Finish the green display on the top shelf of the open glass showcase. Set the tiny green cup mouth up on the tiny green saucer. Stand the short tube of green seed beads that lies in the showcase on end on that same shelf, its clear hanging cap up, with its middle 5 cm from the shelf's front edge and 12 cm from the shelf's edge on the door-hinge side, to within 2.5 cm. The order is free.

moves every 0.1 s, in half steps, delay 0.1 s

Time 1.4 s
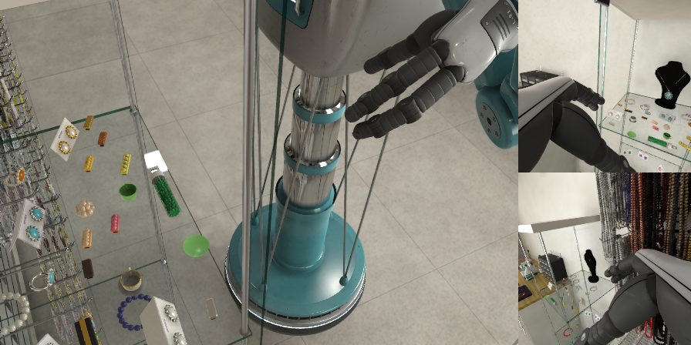C548 R434543457552561441437482425096t515488623i521606624m504606625e432580544 L525576348425565508528521594096t515512623i521394624m504394625e591616389

hold
Lm500502500
Li498500500m500519499
Li496500500m500544485
Li495500500m501554462
Lm502540457
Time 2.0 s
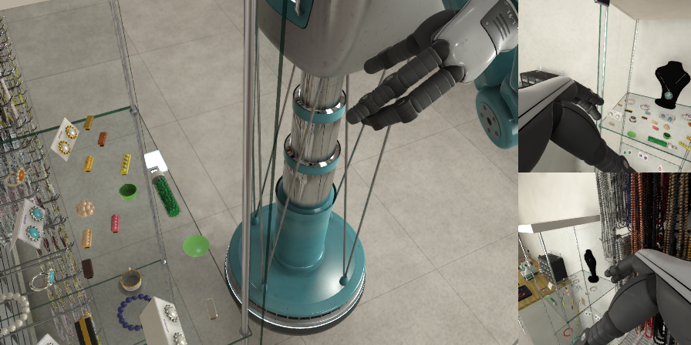C548 R434543457552561441437482425096t515488623i521606624m504606625e432580544 L525576348425565508528521594085t515512623i518395624m504429617e591616389

Li498500500m502517470
hold
Lm500501494
Li500501500m500500495
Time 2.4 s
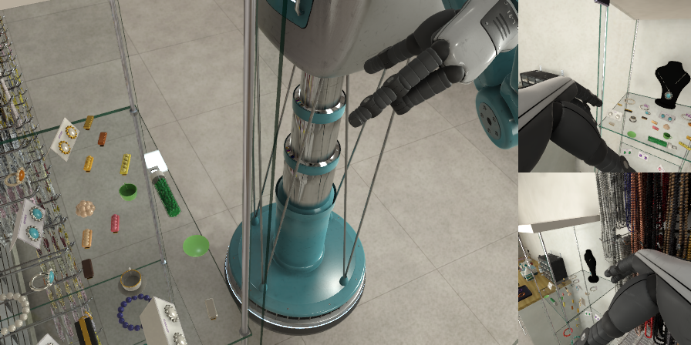C548 R434543457552561441437482425096t515488623i521606624m504606625e432580544 L525576348425565508528521594072t515512623i516395624m506457579e591616389

L497502499497502499500t500494501i500506501
L491502501496504498500t500489501i500511501
L484504500490510494500t500488501i500514501
L475508501483514491500t500487500i500514500
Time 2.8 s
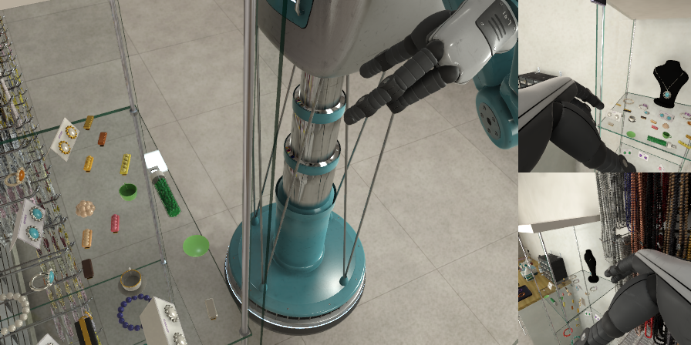C548 R434543457552561441437482425096t515488623i521606624m504606625e432580544 L524577348426567508531523592059t515504624i516404625m506456574e591616389

L468510500480518489500t500488500i500513500
L462512501479524487500t500487500i500512500
L459512501476526486500t500487500i500512500
L459512501474526487500t500489500i500505500
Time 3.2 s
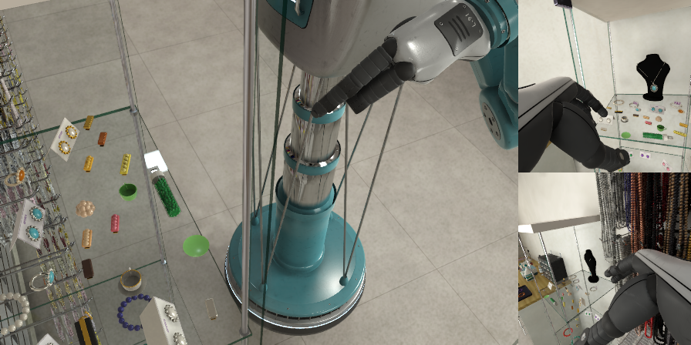C548 R434543457552561441436482425096t515488623i521606624m504606625e432580544 L517579348433574508547533582035t515489624i516421625m506456574e591615387

L461512500474524487500t500491500i500505500
L461514500476524486500t500501500i500503500
L459514501475526484500t501492499i501513498m500500498
L459514501473526485500t500498500i499502500m499500500
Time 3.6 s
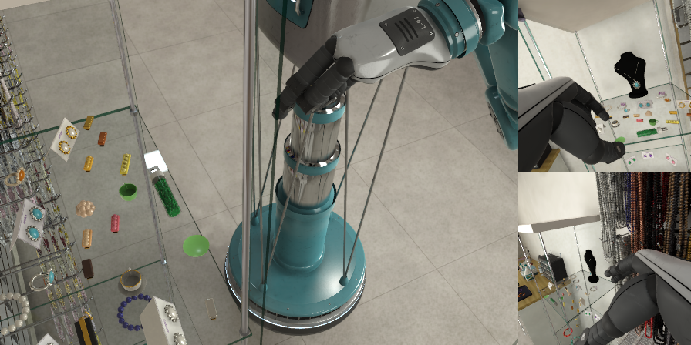C548 R434543457552561441436482425096t515488623i521606624m504606625e432580544 L509583348443582505565541564024t515481624i516428625m506456574e591611383

L459514501474524487500t500491499i500507499m500500499
L459516501474524487500t499501500i499495501m500500501
L459516501474526487500
L459516501476526486500
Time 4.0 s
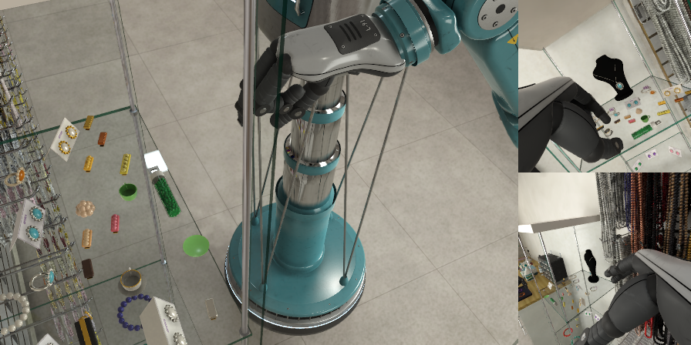C548 R434543457552561441436482425096t515488623i521606624m504606625e432580544 L500586348453588498580544542016t515475624i515431625m506457574e590606378

L459518501476526486500
L460518502474526487500
L460518502474524487500
L460518502474524487500
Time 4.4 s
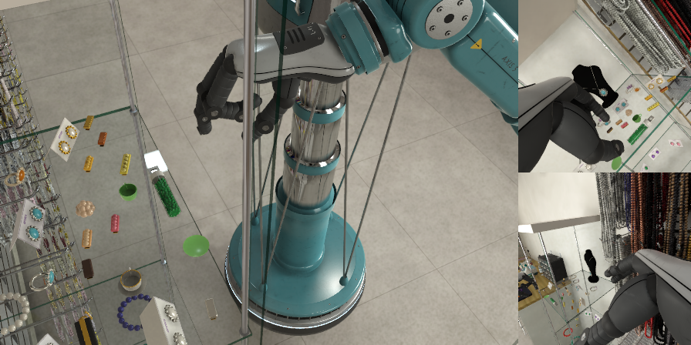C548 R434543457552561441436482425096t515488623i521606624m504606625e432580544 L491590348461591489590541517020t515478624i515429625m506457574e588599373

L460520502476526486500
L459520501476526486500
L459520501474526487500
L460520502474526487500
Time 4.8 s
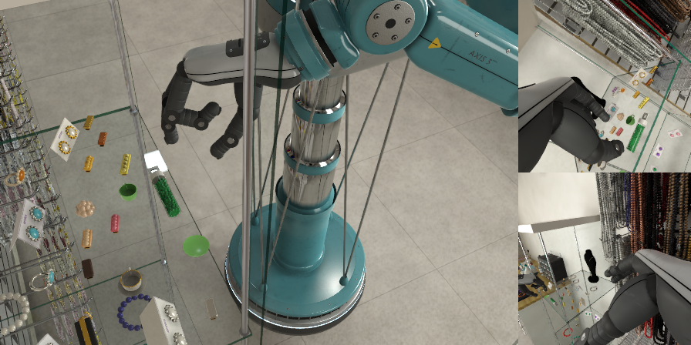C548 R434543457552561441436482425096t515488623i521606624m504606625e432580544 L482595348468592479595531492020t515478624i515429625m506456574e585588367

L460522502474526487500
L462524501475524489500
L460526502477526488500
L458526503476526486500
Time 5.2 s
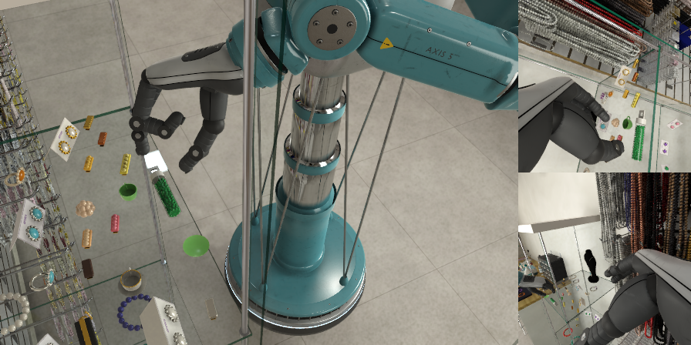C548 R434543457552561441436481425096t515488623i521606624m504606625e432580544 L474600348471590467593519469020t515478624i515429625m506456574e579581362

L463522503476524486500
L467520503480520489500
L476514502484516493500
L485510502488512495500
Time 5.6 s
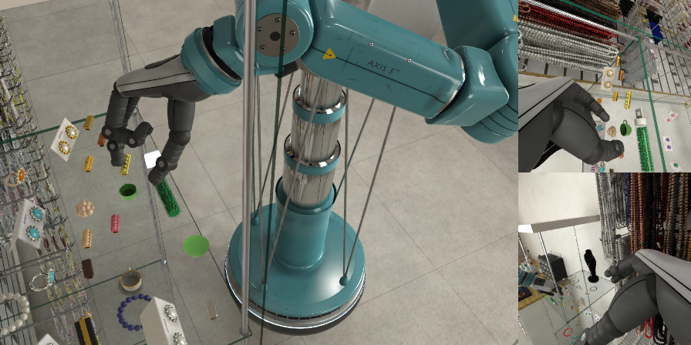C548 R434543457552561441436482425096t515488623i521606624m504606625e432580544 L466604348473586457588504452020t515478624i515429625m506456574e566587362

L491506501494506497500
L496502500
hold
hold
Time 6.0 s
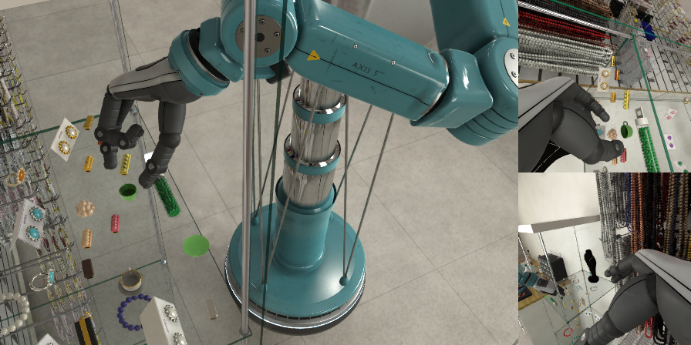C548 R434543457552561441436482425096t515488623i521606624m504606625e432580544 L465605348473585455585500448020t515478624i515429625m506456574e563588362

hold
L499504498
L498510497
L498518497
L499522494
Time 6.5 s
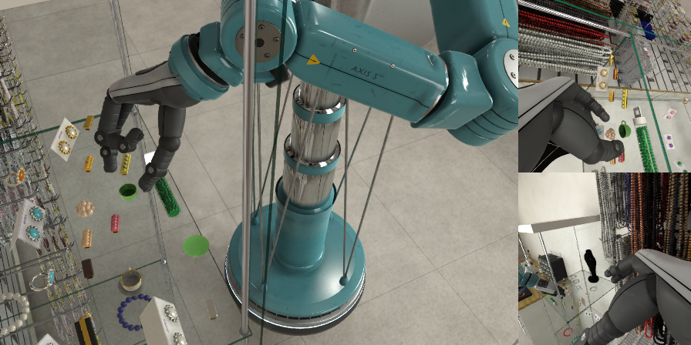C548 R434543457552561441437482425096t515488623i521606624m504606625e432580544 L464607348472585455586500448020t515478624i515429625m506456574e563589362

L499522494
L498520497
L499514498
L500508500
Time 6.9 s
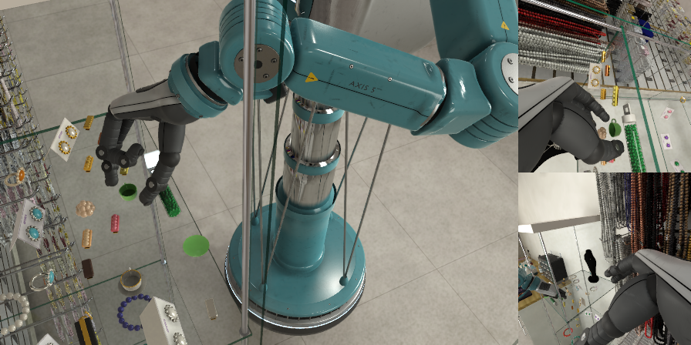C548 R434543457552561441437482425096t515488623i521606624m504606625e432580544 L464611347473585455586500448020t515478624i515429625m506456574e564590363

hold
L500500500
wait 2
Lt500497500i500503500
Lt500495500i500505500
Li500505500
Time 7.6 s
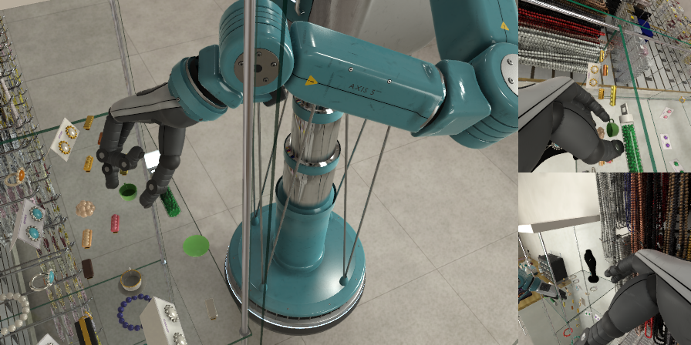C548 R434543457552561441437482425096t515488623i521606624m504606625e432580544 L464612347472585455586500448019t515477624i515429626m506457574e564590363

Lt500496500i500506500
Lt500497500i500506500
Lt500497500i500506500
Lt500497500i500506500
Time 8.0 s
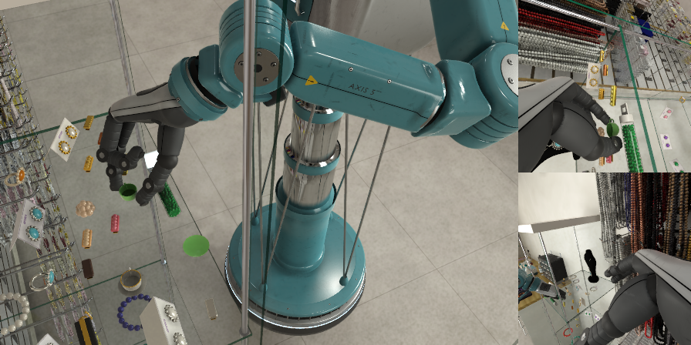C548 R434543457552561441437482425096t515488623i521606624m504606625e432580544 L464612347472585455586500448011t515472624i515436626m506457574e564590363

Lt500496500i501506500
Lt500499500i500503499
Lt500495498i501507497m500500498
Lt501492498i501508497m500500497
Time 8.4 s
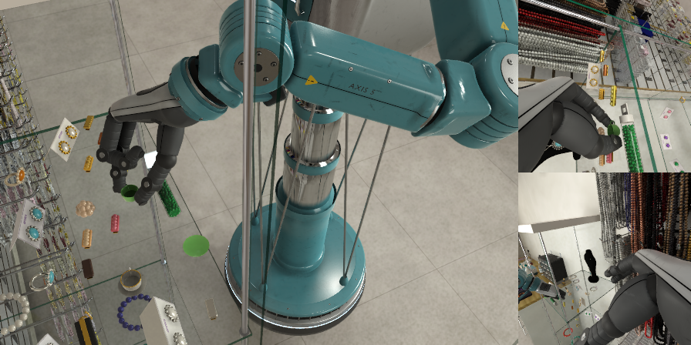C548 R434543457552561441437482425096t515488623i521606624m504606625e432580544 L464612347472585455586500448008t515471625i516440626m506457574e564590363

L500496500i501507498m500500497
L502490499t501491498i501507498m500500497
L504482495500494500500m500500497
L511478491500488500500m500500497
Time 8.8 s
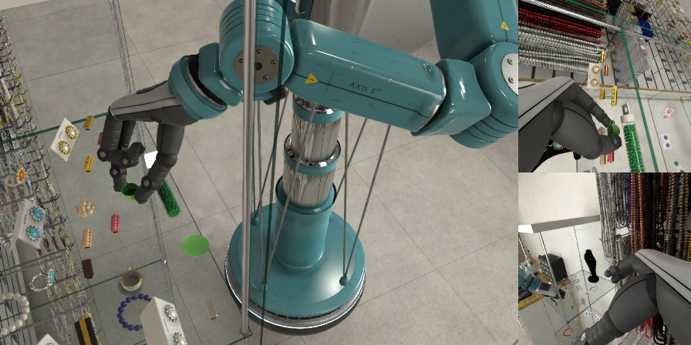C548 R434543457552561441437482425096t515488623i521606624m504606625e432580544 L464611347473585455586500448007t515470624i516441625m506456571e564590363

L522476485501482497500
L529476479501474497500m500500497
L533480474501468497500
L539488471500466500500
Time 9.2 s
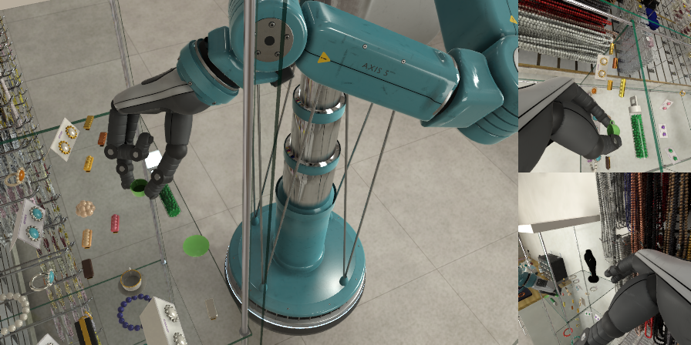C548 R434543457552561441437482425096t515488623i521606624m504606625e432580544 L469606343480585452592499460007t515470624i516441625m506456568e566587362

L541496467500464500500m500500497
L541502467500464500500
L537504472498468501500
L532506475498474501500m500499498
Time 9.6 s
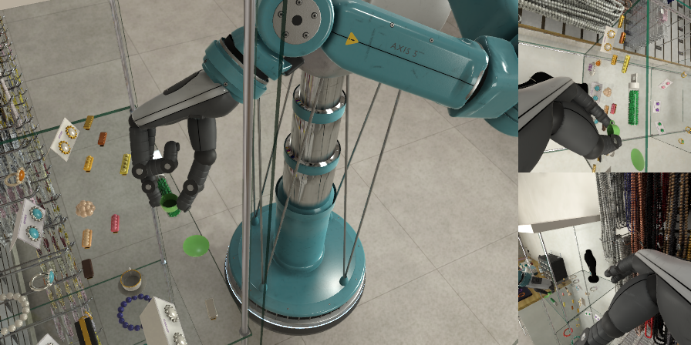C548 R434543457552561441437482425096t515488623i521606624m504606625e432580544 L478604336493585448599499486007t515470624i516441625m506456564e572583361

L524506482498480501500
L516506488498488501500
L508502493500494500500
L502500499
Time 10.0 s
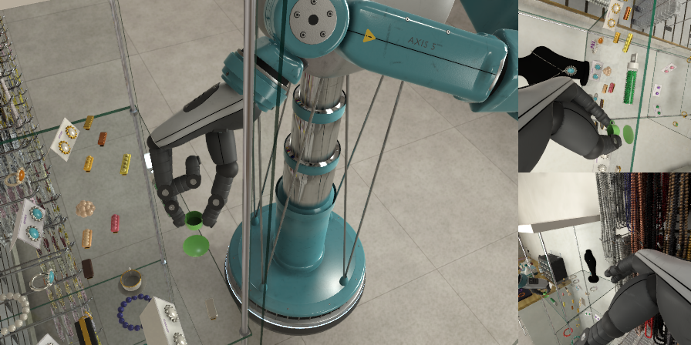C548 R434543457552561441437482425096t515488623i521606624m504606625e432580544 L483606332500585447600500501007t515470624i516441625m506455562e577581362

hold
hold
L499506498
L500510496
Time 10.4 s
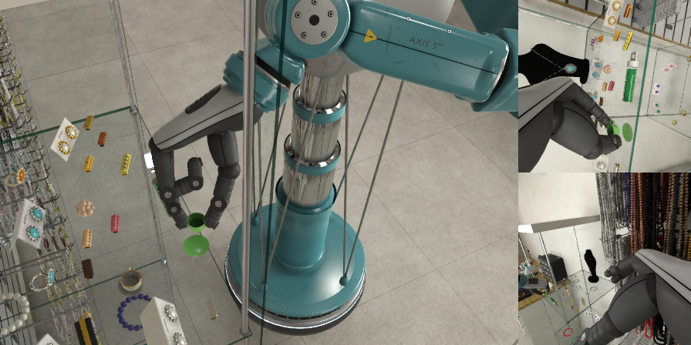C548 R434543457552561441437482425096t515488623i521606624m504606625e432580544 L484606332501585447600500502007t515470624i516441625m506455562e577581362

L499516494
L498520492
L498520492498500501500
L499518494
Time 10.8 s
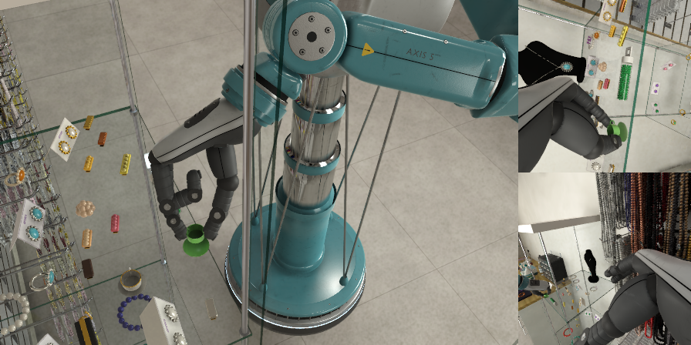C548 R434543457552561441437482425096t515488623i521606624m504606625e432580544 L483609331501585447600500502007t515470624i516441625m506455562e577582362

L498512497
hold
L500502500
hold
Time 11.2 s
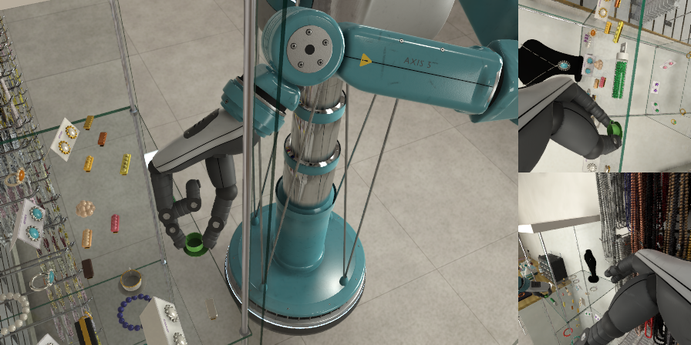C548 R434543457552561441437482425096t515488623i521606624m504606625e432580544 L483611330501584446600500502007t515470624i516441625m506455562e577582362

hold
Lt501494499i501506499
Lt500498500i500502500
Lt500501500i500499500
Lt500501500
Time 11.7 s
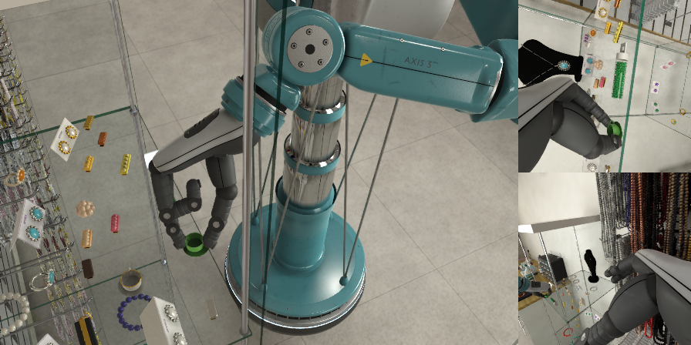C548 R434543457552561441437482425096t515488623i521606624m504606625e432580544 L483611330501584446600500502008t515470624i515440626m506455562e577582362

Lt500502499i500498499
Lt500502500
Lt500506500i499493500m500500502
Lt500505500i499492500
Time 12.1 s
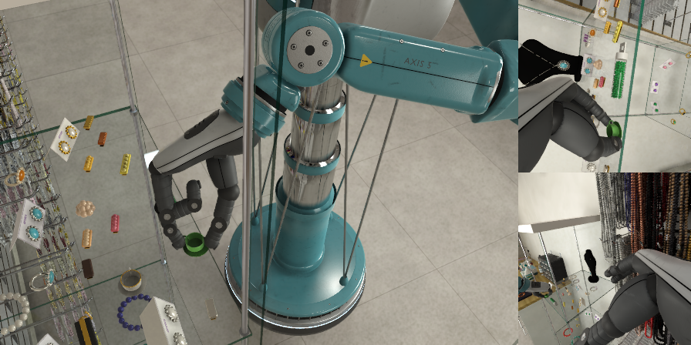C548 R434543457552561441437482425096t515488623i521606624m504606625e432580544 L483612330501585447600500502011t515473624i515438625m506455562e577582362

Lt500502500i500494500m500501507
Lm500503506
Lm500501507
L501496502m500499504
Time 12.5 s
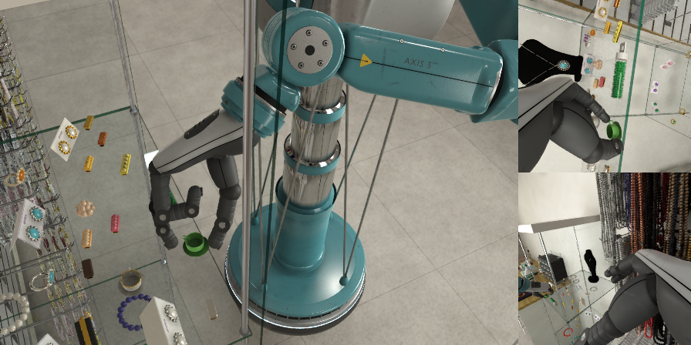C548 R434543457552561441437482425096t515488623i521606624m504606625e432580544 L483612330501584447600500502017t515476624i515430625m506457569e577582362

L499492503m500499504
L500484507
L499480510
L500474512
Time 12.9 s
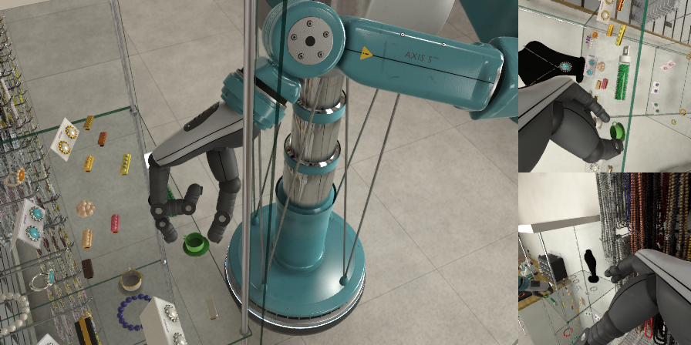C548 R434543457552561441437482425096t515488623i521606624m504606625e432580544 L483609331501584446600500502017t515476624i515430625m506456574e577582362

L501476513
L500480512
L500486507
hold
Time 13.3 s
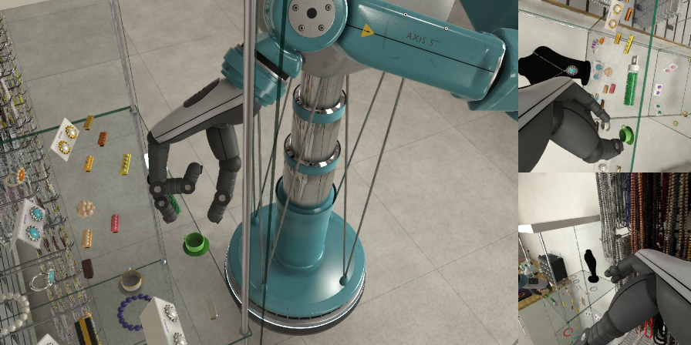C548 R434543457552561441437482425096t515488623i521606624m504606625e432580544 L483604333501584446600501502017t515476624i515430625m506456574e576581362

hold
hold
L496500505499496498500
L493502511497492499500
L486502520495488499500
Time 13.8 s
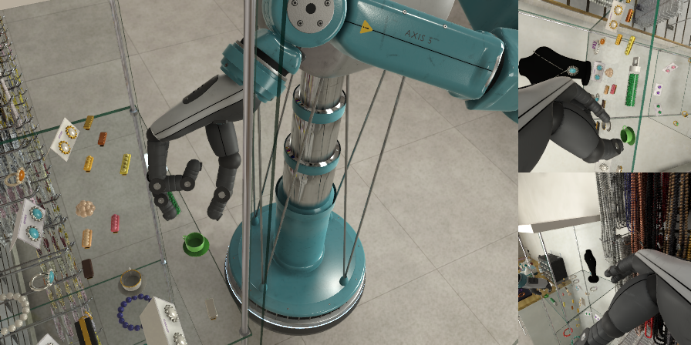C548 R434543457552561441436482425096t515488623i521606624m504606625e432580544 L483604334502584446600500503017t515476624i515430625m506456574e575582362

L479504528494482497500
L473504534492476498500
L472506539489472497500
L470504540489472497500
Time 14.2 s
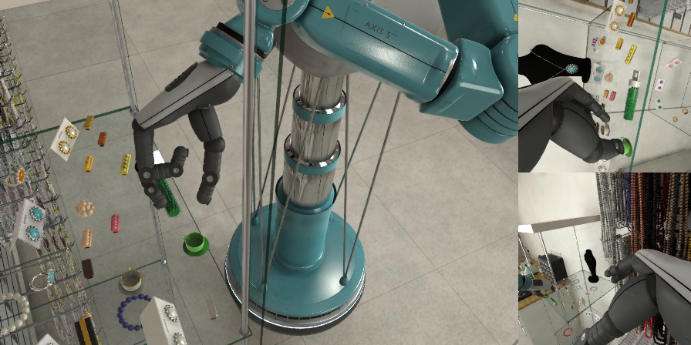C548 R434543457552561441436482425096t515488623i521606624m504606625e432580544 L479605339510582443599499516017t515476624i515430625m506456574e565588362

L470504540489472497500
L474504535489474497500
L478504531491480496500
L485502522494486497500
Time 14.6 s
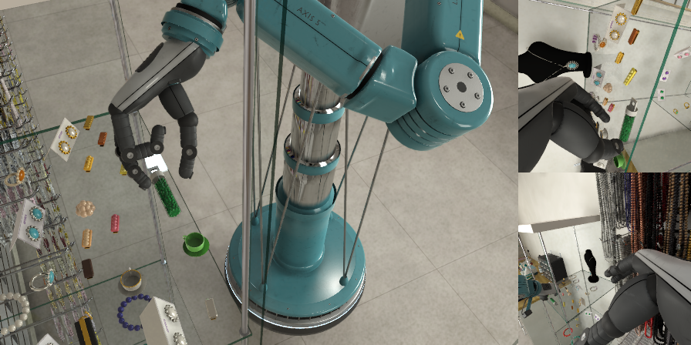C548 R434543457552561441436482425096t515488623i521606624m504606625e432580544 L474606348524577440593499536017t515476624i515430625m506456574e548595365

L492502514496490500500
L497500506
hold
hold
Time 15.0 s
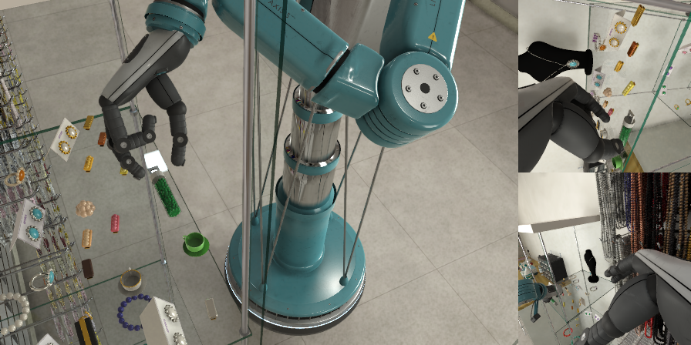C548 R434543457552561441436482425096t515488623i521606624m504606625e432580544 L472606351529574440590500544017t515476624i515430625m506456574e542597368

hold
L501506497
L501512495
L502516492
L505520493
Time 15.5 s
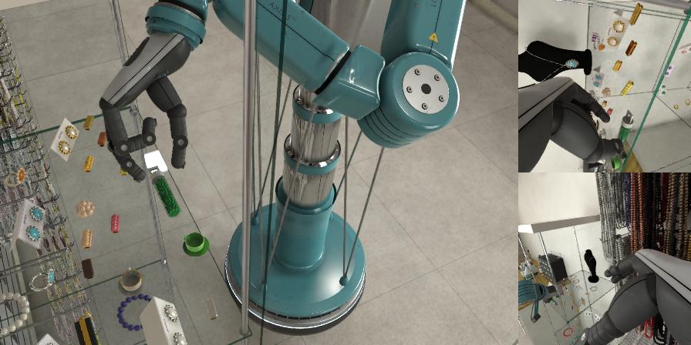C548 R434543457552561441436482425096t515488623i521606624m504606625e432580544 L472607351529574440590500543017t515476624i515430625m506456574e543597368

L503522494
L501520495
L502514496499498498500
L502508499
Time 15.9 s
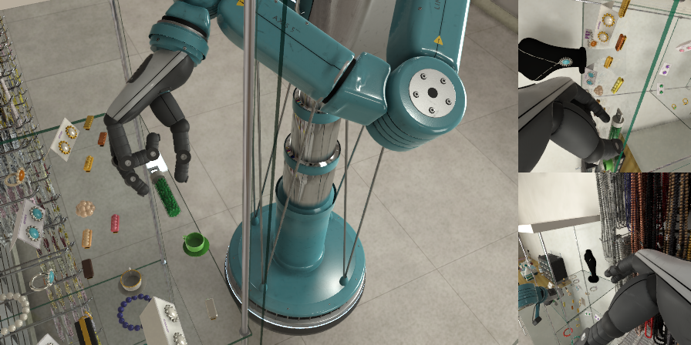C548 R434543457552561441437482425096t515488623i521606624m504606625e432580544 L472611349529574440590500543017t515476624i515430625m506456574e545598368

L500504500
hold
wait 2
Lt500496500i500505500
hold
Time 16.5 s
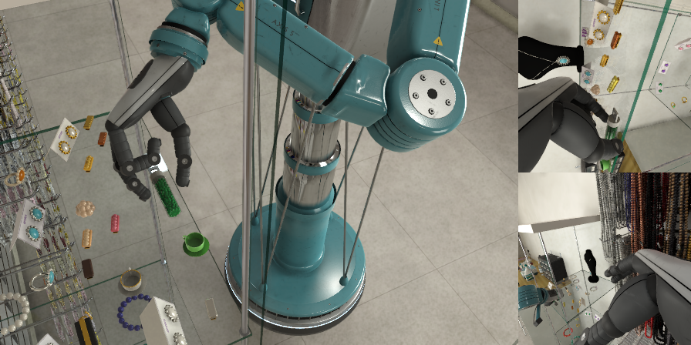C548 R434543457552561441437482425096t515488623i521606624m504606625e432580544 L473612349530574440590500544017t515476624i515430625m506456574e545599368

Lt500496500i500505500
Lt500496500i500505500
Lt500496500i500505500
Li500505500
